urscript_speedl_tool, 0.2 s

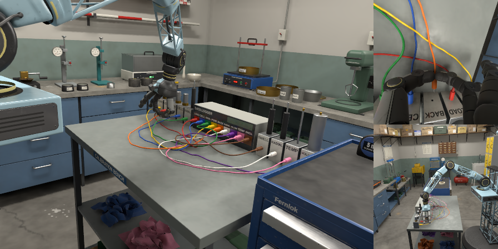R -107 358 1294, -21 97 8, -68 -21 71, 0, tips 0 -14 158, 30 110 168, 0 8 160, -30 110 168. Base. Camera 1242, 2 29 96, 100 -6 0

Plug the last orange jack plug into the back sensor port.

speedl(in_tool([-0.027, -0.001, -0.008, 0.00, 0.00, 0.00]), a=5)
rq_move(255)
set_thumb([0.000, 0.000, 0.000])
set_index([0.000, 0.000, 0.000])
set_middle([0.000, 0.000, 0.000])
set_ring([0.000, 0.000, 0.000])
set_base([0.000, 0.000, 0.00])
